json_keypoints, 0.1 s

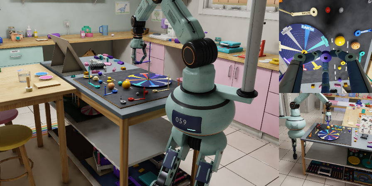R -293 -517 940, 1 0 -100, 55 -84 0, 27, tips 0 -20 146, 19 11 146, -19 11 146. Base. Camera 1093 449 1331, -78 -53 -34, -57 82 2
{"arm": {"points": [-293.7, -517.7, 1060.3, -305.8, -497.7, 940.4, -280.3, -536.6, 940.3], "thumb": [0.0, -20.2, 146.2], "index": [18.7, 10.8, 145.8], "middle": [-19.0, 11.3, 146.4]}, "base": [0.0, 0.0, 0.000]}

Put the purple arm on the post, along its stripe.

{"arm": {"points": [-341.1, -519.2, 1076.3, -351.3, -505.5, 956.5, -332.7, -531.4, 956.2], "thumb": [0.0, -10.3, 141.9], "index": [5.8, 3.6, 139.7], "middle": [-5.4, 3.8, 139.9]}, "base": [0.2, 0.0, 0.000]}
